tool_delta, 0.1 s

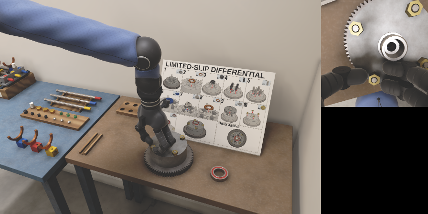R -56 648 692, 0 100 0, 73 0 -69, 20, tips 0 -22 158, 15 21 160, -15 20 160. Base. Camera 1524, -3 57 82, 100 6 0

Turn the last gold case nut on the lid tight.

R500500500500500501499t500502500i500498500m500498500 B500500500
